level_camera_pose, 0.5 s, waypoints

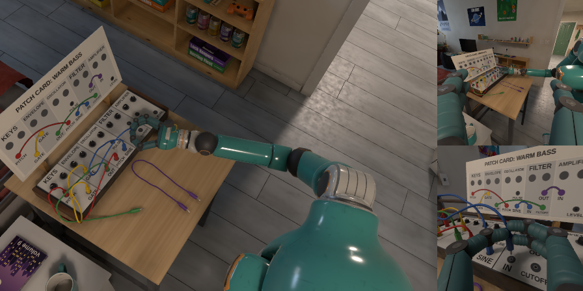R -119 972 584, -99 -1 12, 12 -1 99, 0, tips 0 -10 129, 12 4 131, -12 9 131. L -49 722 -17, 5 7 100, 100 2 -5, 126, tips 0 75 145, 12 -74 147, -12 -74 147. Base. Camera 1071, 13 86 49, 99 -15 0
R470743396401499512512499599000t500500500i500500500m500500500 L488680246505507600600502495126t500500500i500500500m500500500 B500500500

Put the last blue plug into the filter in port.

R471744396401501512512503599000t500509495i500491494m500492496
